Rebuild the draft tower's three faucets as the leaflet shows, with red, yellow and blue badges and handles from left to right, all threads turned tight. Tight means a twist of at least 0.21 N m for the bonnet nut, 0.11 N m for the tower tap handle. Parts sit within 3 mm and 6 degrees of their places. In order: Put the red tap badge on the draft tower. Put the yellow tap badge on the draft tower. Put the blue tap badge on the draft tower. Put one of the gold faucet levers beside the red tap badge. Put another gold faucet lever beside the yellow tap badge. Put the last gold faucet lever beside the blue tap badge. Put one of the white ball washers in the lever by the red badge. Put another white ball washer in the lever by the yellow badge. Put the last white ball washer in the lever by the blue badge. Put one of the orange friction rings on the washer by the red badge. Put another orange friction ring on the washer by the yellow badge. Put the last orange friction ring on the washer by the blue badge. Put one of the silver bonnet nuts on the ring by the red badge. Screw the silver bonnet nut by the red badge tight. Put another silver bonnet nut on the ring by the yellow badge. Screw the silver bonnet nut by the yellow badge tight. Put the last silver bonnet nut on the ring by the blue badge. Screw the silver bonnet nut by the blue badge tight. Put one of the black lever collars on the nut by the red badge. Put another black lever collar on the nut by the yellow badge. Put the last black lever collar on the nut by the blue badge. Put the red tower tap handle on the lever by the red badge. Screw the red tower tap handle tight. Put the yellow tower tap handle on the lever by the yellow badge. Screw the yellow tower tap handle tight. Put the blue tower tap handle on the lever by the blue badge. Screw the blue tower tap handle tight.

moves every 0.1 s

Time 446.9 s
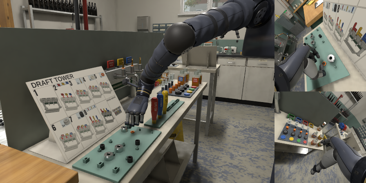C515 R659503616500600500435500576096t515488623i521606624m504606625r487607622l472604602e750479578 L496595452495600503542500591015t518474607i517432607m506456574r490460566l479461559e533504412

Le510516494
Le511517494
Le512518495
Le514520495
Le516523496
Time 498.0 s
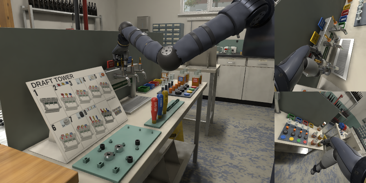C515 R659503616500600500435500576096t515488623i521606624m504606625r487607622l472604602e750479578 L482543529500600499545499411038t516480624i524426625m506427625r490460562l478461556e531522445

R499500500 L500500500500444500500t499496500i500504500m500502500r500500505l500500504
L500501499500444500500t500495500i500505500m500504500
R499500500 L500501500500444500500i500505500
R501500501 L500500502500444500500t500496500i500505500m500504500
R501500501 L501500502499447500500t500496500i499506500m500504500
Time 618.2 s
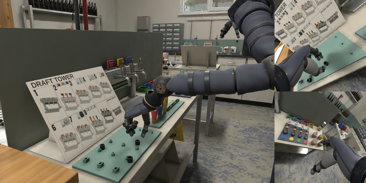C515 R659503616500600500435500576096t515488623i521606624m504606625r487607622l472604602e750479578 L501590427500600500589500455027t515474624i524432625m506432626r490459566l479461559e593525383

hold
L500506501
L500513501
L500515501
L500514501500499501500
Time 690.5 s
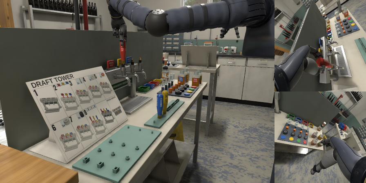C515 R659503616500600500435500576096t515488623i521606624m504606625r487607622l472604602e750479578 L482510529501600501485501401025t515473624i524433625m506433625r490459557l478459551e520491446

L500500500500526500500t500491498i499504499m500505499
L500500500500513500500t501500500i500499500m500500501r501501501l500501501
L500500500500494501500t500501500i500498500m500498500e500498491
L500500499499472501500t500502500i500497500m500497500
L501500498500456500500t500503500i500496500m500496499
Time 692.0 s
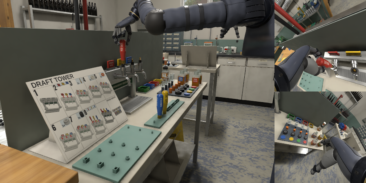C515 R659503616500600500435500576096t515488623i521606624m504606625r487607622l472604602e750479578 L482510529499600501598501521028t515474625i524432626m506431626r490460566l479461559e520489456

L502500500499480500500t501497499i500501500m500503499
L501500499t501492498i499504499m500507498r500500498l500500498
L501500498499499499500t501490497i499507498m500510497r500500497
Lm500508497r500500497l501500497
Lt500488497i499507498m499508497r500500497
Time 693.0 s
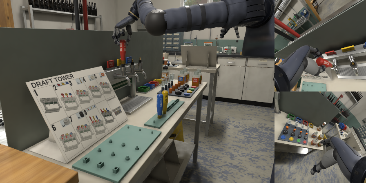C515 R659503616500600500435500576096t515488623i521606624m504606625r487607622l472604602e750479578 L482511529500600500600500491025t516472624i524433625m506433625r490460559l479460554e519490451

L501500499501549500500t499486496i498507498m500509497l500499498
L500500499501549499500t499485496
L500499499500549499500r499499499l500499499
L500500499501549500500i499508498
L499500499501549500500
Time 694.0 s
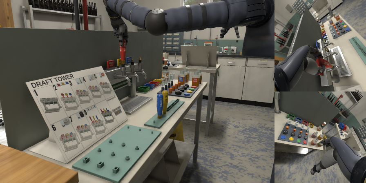C515 R659503616500600500435500576096t515488623i521606624m504606625r487607622l472604602e750479578 L482511529501600501471501404025t516473624i524434625m506433625r490457556l478458551e520490449

L500499501500513500500t500499500i500499500m500499500
L500499500500502500500t500501500i500498500m500498500
L500500500500494500500t499502500i500497500m500497500
L500500500499480500500t499503500i500496500m500496500e501501479
L500500499499464500500t500503500m500496500
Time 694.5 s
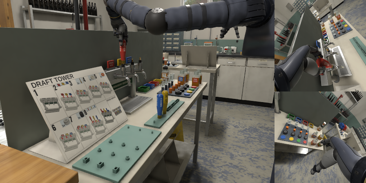C515 R659503616500600500435500576096t515488623i521606624m504606625r487607622l472604602e750479578 L482510529501600500484500401033t515477624i524429625m506429625r490457556l478458551e519489449

L501500499500454500500
L502500499501450501500t500502500r500501502l500501502
L502500500501449501500i500499500r500502506l500501503
L501500501500449500500r500501504l501503504
L501500501500449499500t500501500r500503504l501501505
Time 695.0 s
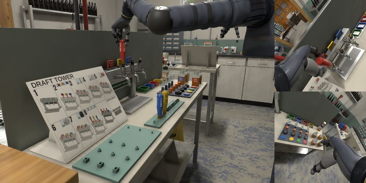C515 R659503616500600500435500576096t515488623i521606624m504606625r487607622l472604602e750479578 L482511528500600500562500421037t515479624i524428625m506427625r490459560l478460554e521489437

L500500502500449500500r500502504
L500500501500449500500t500495500i500504500m500505500r500500505l500500504
L501499501500448500500r500499503e497497538
L501499501499451500500m500505500
L500500501499457500500t500496500i500499500m500501499
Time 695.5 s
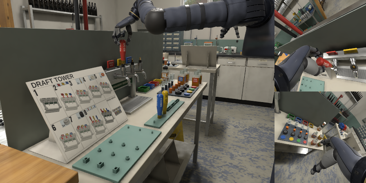C515 R659503616500600500435500576096t515488623i521606624m504606625r487607622l472604602e750479578 L482510529499600501600501510029t515474624i524431625m506431626r490460566l479461560e519489453

L501500500499469500500t499496500
L501500500499484499500t499500500i500500501m500502500
L501500499499501499500t501495499i499503500m500505499r500500499l500500499
L500500498499517500500t502493498i499505499m500507498r500500497l501500497
L500501499500531500500m500506498
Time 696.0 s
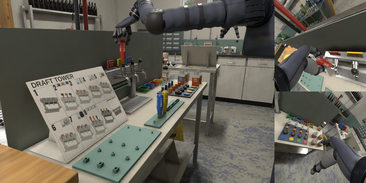C515 R659503616500600500435500576096t515488623i521606624m504606625r487607622l472604602e750479578 L482510529499600500598501520026t516473624i523431625m506432625r490460564l479461558e520489458

L500500499500541499500t500492498i500504499r500500497l501499497e499499462
L500500499500547499500t499490497i500504499m500505498r500500497l501500497
L500500500500549500500t499489497i500505499m500506498l500500498
L500500500501549500500t499488497i499506499m500507498r500500497l500500498
L500500500501548499500t500486496m500508498l500500498
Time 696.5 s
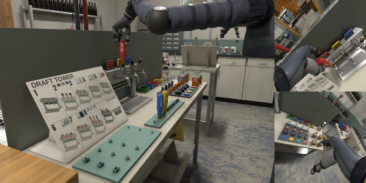C515 R659503616500600500435500576096t515488623i521606624m504606625r487607622l472604602e750479578 L482511528500600500575500434025t516472624i524432625m506432625r490460559l479461554e520489440

L500500500501548499500t500485496i499506499r500499497l500499498
L500500500501549500500l500499498
L500500500501549500500
L500500501500548500500m500508497r499499499l500499499
L500500501500545500500
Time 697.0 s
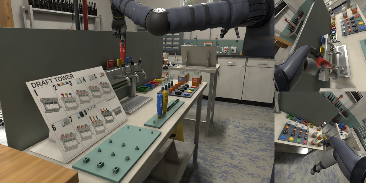C515 R659503616500600500435500576096t515488623i521606624m504606625r487607622l472604602e750479578 L482511528501600500496500400025t515472624i524432625m506432625r490459557l478459552e520490442

L500500501500538500500e497493531
L501500501500526500500t500492498i500503499m500504499
L501500501500513500500t500499500i500499500m500500501r501500500
L501500501500494500500t500501500i500498500m500498500
L501500500499471501500t500502500i500497500m500497500
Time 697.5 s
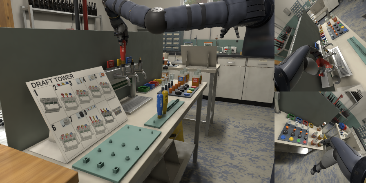C515 R659503616500600500435500576096t515488623i521606624m504606625r487607622l472604602e750479578 L482511529501600501476501403029t515475624i524431625m506431625r491459557l478459551e519488451

L501500499499456501500t500502499i500496500m500495499
L501500499500450500500t500502500m500496500
L501500499500449500500t500503500r499501501l500501501
L501500500500449500500i500499500r499501504
L501500501500449500500t500502500l501502505
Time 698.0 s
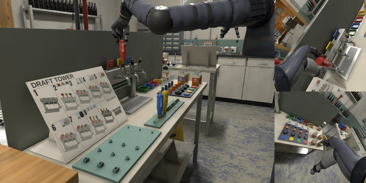C515 R659503616500600500435500576096t515488623i521606624m504606625r487607622l472604602e750479578 L482511528500600500554500416036t515478624i524427625m506427625r490460558l478460552e521489437

L501500502500448500500r500500506l500500504e497495515
L501500502500448501500t500495500i500504500m501505500r500500506l501501506
L500499501500448501500t500495500
L501499501500448500500i500504500m500505500
L501500501499448500500t500497500i500504500m500499500l500500501
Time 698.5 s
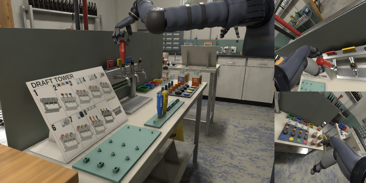C515 R659503616500600500435500576096t515488623i521606624m504606625r487607622l472604602e750479578 L482511529499600501600501495029t515474624i524431625m507430626r490460566l479461559e519489451

L501500500499460500500t500497500i500502500m500499500
L502500500499480500500t500499500i500499500
L501500499499494499500t501496499i499503499m500505499l500500499
Lt501490498i499506499m500508498r500500497l501500497
Lt501487496i499508498m499509497
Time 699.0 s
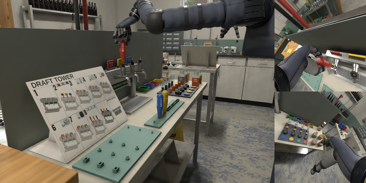C515 R659503616500600500435500576096t515488623i521606624m504606625r487607622l472604602e750479578 L482511529499600500595501532026t515472624i524432625m507431625r490460564l479461558e520489461

L501500499500511500500t502478493i498512497m499512496r500500497l501499497
L501500499500530500500t503468486i498517494m499517493r500500497l501500497e498499469
L500499498500544500500t503468486l500500498
L500499497500549499500t503467486i498518494m500518493r500500497l500500498
L500499498500550499500l500500498
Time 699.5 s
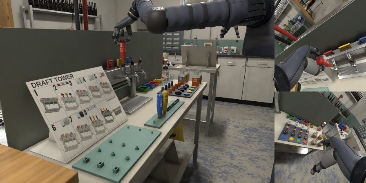C515 R659503616500600500435500576096t515488623i521606624m504606625r487607622l472604602e750478578 L482511529500600500595500468023t516470624i525433625m506432625r490460560l479461554e519489447

L499500499500550500500r500499497l500499498
L500499499501547500500
L500499499501543500500
L499499500501538500500r500499498l500499499e501499493
L499499500501532499500
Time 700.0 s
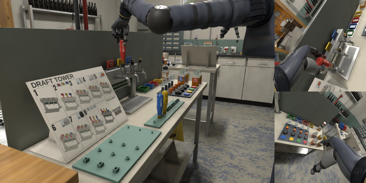C515 R659503616500600500435500576096t515488623i521606624m504606625r487607622l472604602e750479578 L482511528499600500549500413023t516471624i525433625m506432625r490459557l478460552e521489437

L500499500501527499500
L500499501501523500500t501467485r499499499l500499499
L500499501500520500500
L501499500500518500500
L501499501500516500500
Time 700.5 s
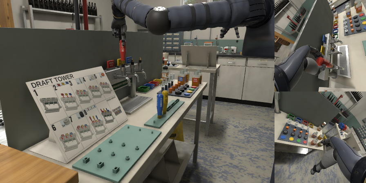C515 R659503616500600500435500576096t515488623i521606624m504606625r487607622l472604602e750479578 L482511528500600501507501400023t519471624i524433625m506433625r489458556l478458551e520489441

L501499501500514500500t498467485m500515493r500499500
L501499501500512500500
L502499501500510500500t496467486m500515494
L502499500500509500500
L502499500500508500500t493467485
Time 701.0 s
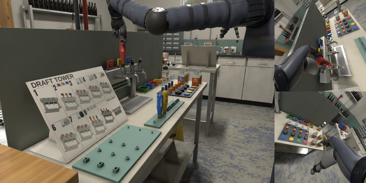C515 R659503616500600500435500576096t515488623i521606624m504606625r487607622l472604602e750479578 L481511528500600501489501401023t521471624i524432625m505434625r490457556l478458551e520489445

L502499500500506500500
hold
Lt492467485
hold
Lt491467485i497517495
hold
Lt496483495i499509498m501508497
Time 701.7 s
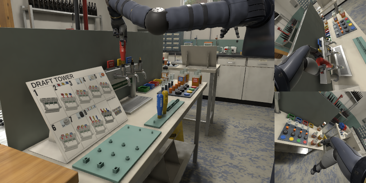C515 R659503616500600500435500576096t515488623i521606624m504606625r487607622l472604602e750479578 L482511528500600501486501401023t520471624i524433625m505434625r490457556l478458551e520489446

Lt501500500i501500500m500501500
Lt500501500i501499500m500499500
Lt500502500i500497500m500497500
L501500500t499502500i500496500m500496500
Lt498508500i500492500m500492500r500501502l500501501
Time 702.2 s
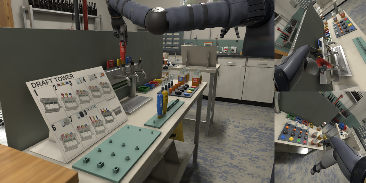C515 R659503616500600500435500576096t515488623i521606624m504606625r487607622l472604602e750479578 L482511529500600501485501401029t521474624i525430625m505430625r490457556l478458551e520489446

L500500500t496510500i499494500r500500504l501503503
Lt496507500m501496500r500501505l500501504
Lr500501503l501501503
Lt498500500r500503504l501501505
L500496500
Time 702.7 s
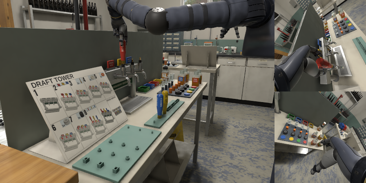C515 R659503616500600500435500576096t515488623i521606624m504606625r487607622l472604602e750479578 L482510529500600500485500401044t516483624i524424625m506424626r490460563l479461557e520489446

L500489500r500501503l500500504
L501482499r500500502
L502479499
L509482497500498500500r500500501e500491492
L521487493500493500500e502496477
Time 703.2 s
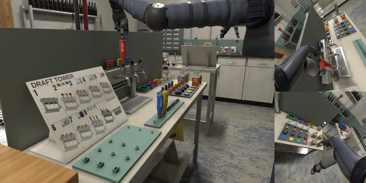C515 R659503616500600500435500576096t515488623i521606624m504606625r487607622l472604602e750479578 L485502528500600500488500401044t516483624i524424625m506424626r490460565l478461560e519486446

L531498488500486500500
L539513485500479500500
L540526484500475499500
L537531486500472499500
L533533489500471499500
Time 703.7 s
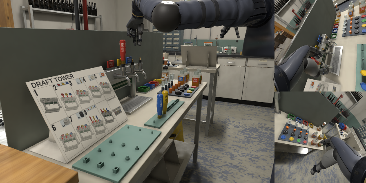C515 R659503616500600500435500576096t515488623i521606624m504606625r487607622l472604602e750479578 L504512520500600500530500405044t516483624i524424625m506424626r490460566l478461560e524487424

L530533491500470499500
L528533492500470499500
L526533492500470500500
L524533492500470500500
L524533492500470500500
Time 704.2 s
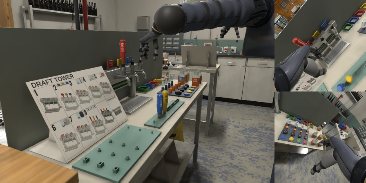C515 R659503616500600500435500576096t515488623i521606624m504606625r487607622l472604602e750479578 L518530515500600500576500435044t516483624i524424625m506424626r490460566l478461560e526490418

L524535492500469499500
L524537492500469500500e495522523
L524540492499470500500
L524542492499471500500
L524543492499473500500
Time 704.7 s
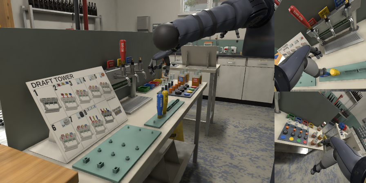C515 R659503616500600500435500576096t515488623i521606624m504606625r487607622l472604602e750479578 L531551511500600500599500484044t516483624i524424625m506424626r490460566l478461560e525503430

L521541492499478500500
L516534494500485500500
L510525496500491500500
L506515498
L502507499
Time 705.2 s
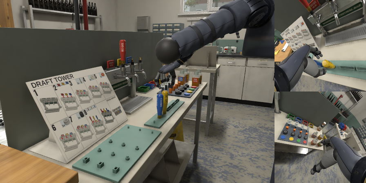C515 R659503616500600500435500576096t515488623i521606624m504606625r487607622l472604602e750479578 L537564509500600500600500504044t516483624i524424625m506424626r490460566l478461560e528515437

L500502500
hold
hold
L500505500500499499500
L500511501
L500514501
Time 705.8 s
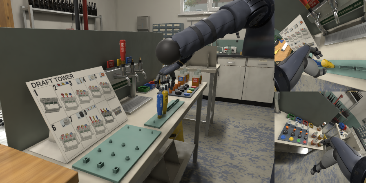C515 R659503616500600500435500576096t515488623i521606624m504606625r487607622l472604602e750479578 L537567509501600500600499504044t516483624i524424625m506424626r490460566l478461560e529516437

L499513500
L500513500e501501501
L501512500
L500510500
L500507500
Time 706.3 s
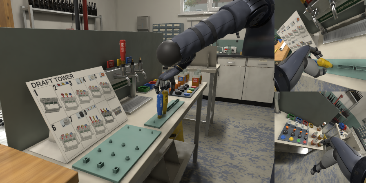C515 R659503616500600500435500576096t515488623i521606624m504606625r487607622l472604602e750479578 L537574509501600500600499505044t516483624i524424625m506424626r490460566l478461560e530517437

L500503500
L500501500
Lt499496500i500504500m500505500
Lt499495500i500505500
Lt500495500i500505500m500506500
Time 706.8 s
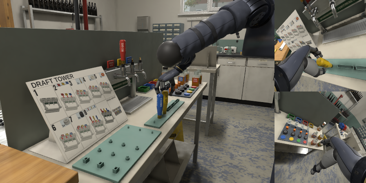C515 R659503616500600500435500576096t515488623i521606624m504606625r487607622l472604602e750479578 L537574509501600500600499504039t515481624i524426625m506427626r490460566l478461560e530517437

Lt500496500i500505500m500506500
Lt500496500i500505500m500506500
Lt500496500i500505500m500506500
Lt500501500i500505500m500501500
Lt500501500i500505500m500500499
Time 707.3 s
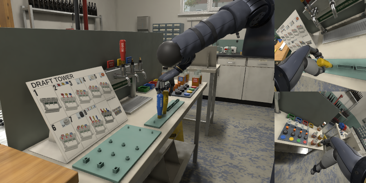C515 R659503616500600500435500576096t515488623i521606624m504606625r487607622l472604602e750479578 L537574509501600500600499504028t515477625i524434626m506434626r490460566l478461560e530517437

Lt500494499i500501500m500504499
Lt501486497i499502499m500507498r500499498l501500498
Lm500506498r500500497
Li499505498r500500497l501499497
Lt501487497m500507497r500500497
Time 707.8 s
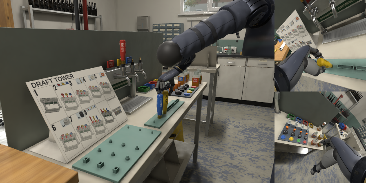C515 R659503616500600500435500576096t515488623i521606624m504606625r487607622l472604602e750479578 L537574509501600500600499504025t515475624i523435625m506435626r490460562l479460557e530517437

Lr500500497l501500498
Lr500500497l500500498
L500499500t501486497i499506499l500500498
L500496500m499508498r500499497l500500498
L500492500m499508497l500499498
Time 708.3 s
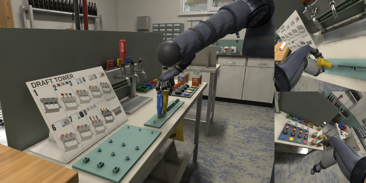C515 R659503616500600500435500576096t515488623i521606624m504606625r487607622l472604602e750479578 L537573509501600500600499504025t515475624i523435626m506435626r490459558l479460554e530517437

L500489500r500499498l500499498
L500489500499500500500t501485497i499507498l500499498
L500488500t501484496m500509497r500499499
L499487501t501483495i499508497m500509496l500499499
L495480505r500499499
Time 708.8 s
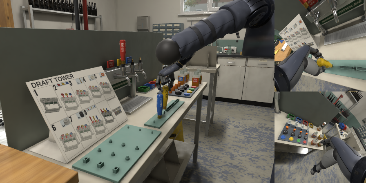C515 R659503616500600500435500576096t515488623i521606624m504606625r487607622l472604602e750479578 L537567509501600499600499504025t515475624i523435625m506435625r490458557l478458551e529516437

L490472510500499500500r499499499
L485464515500498500500i499507498
L481458519500497500500e490484519
L479456522500497500500e487475522
L478456523500496500500e486468523
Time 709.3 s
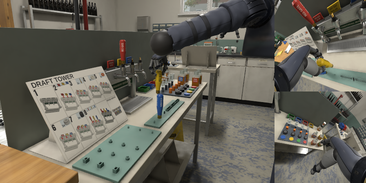C515 R659503616500600500435500576096t515488623i521606624m504606625r487607622l472604602e750479578 L527546519501600500600499509025t515475624i524435625m506436625r489458556l478458551e524508445

L477456523500496500500e488463525
L476456523500496500500e490462523
L475457524500496500500e493464523
L475459525500496500500e496468524
L475460526501496501500e498466523
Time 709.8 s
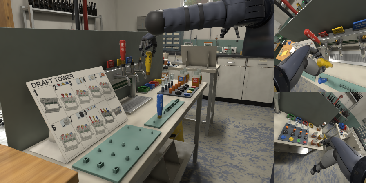C515 R659503616500600500435500576096t515488623i521606624m504606625r487607622l472604602e750479578 L514524532501600499599499517025t515475624i524435625m506435625r489458556l478458551e520489458

L474461527501496501500e499460523
L472462528500496500500e503457525
L472464528500497500500e506457524
L472470528501497501500e509460526
L473478527e510474527
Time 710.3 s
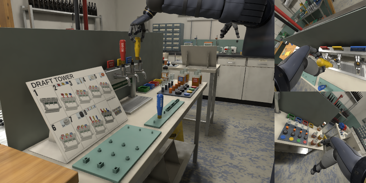C515 R659503616500600500435500576096t515488623i521606624m504606625r487607622l472604602e750479578 L500506547501600500597499523025t515475624i524435625m506436625r489458556l478458551e522468471

L478489522500499501500
L484498515
L491502507
L497501502501500500500
hold
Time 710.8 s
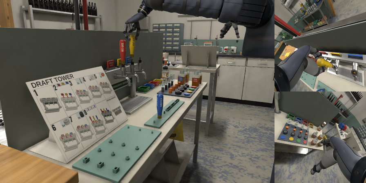C515 R659503616500600500435500576096t515488623i521606624m504606625r487607622l472604602e750479578 L494504553501600500597499524025t515475624i524435625m506436625r489458556l478458551e525465478

L501500499
hold
hold
L500501500
hold
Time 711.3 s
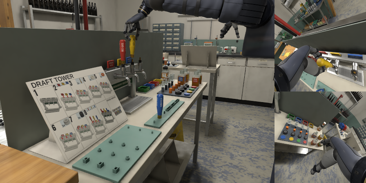C515 R659503616500600500435500576096t515488623i521606624m504606625r487607622l472604602e750479578 L494504553500600500597500524025t515475624i524435625m506436625r489458556l478458551e524465478

hold
hold
L500502499500500499500
L499505498501500498500t500483496r500499500
L498507498
L499506499
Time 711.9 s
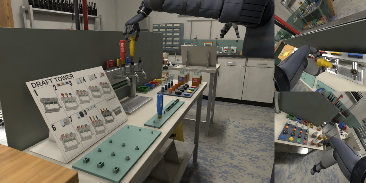C515 R659503616500600500435500576096t515488623i521606624m504606625r487607622l472604602e750479578 L494506552502600501597498524025t515475624i524435625m506435625r490457556l478458551e524467477

L500505500
L501505500
L501505500
L500505500
hold
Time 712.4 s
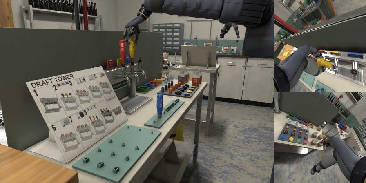C515 R659503616500600500435500576096t515488623i521606624m504606625r487607622l472604602e750479578 L494509552502600501597498524025t515474624i524435625m506435625r490457556l478458551e524468477

hold
hold
hold
L500502500500513500500
L500502500500528500500
L500502500500541500500e491501466
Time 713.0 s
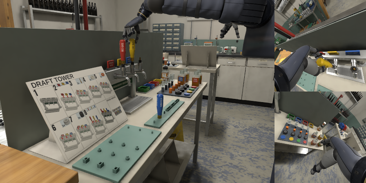C515 R659503616500600500435500576096t515488623i521606624m504606625r487607622l472604602e750479578 L493509552502600500600498505025t514474624i524435625m506435625r490457556l478458551e522469472

L500502500500548500500
L500502500500552500500
L500502501500553499500
L501502501500551499500
L501502500501549500500e498508486
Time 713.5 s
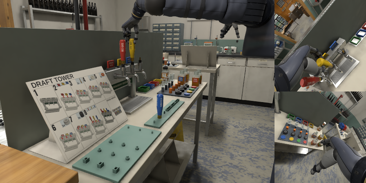C515 R659503616500600500435500576096t515488623i521606624m504606625r487607622l472604602e750479578 L494509552502600497565497424025t514474624i524435625m506435625r490457556l478458551e519472456

L501502500501548500500
L500502501501548500500
L500502501500549500500
L501502500500550500500
L501502501501547499500
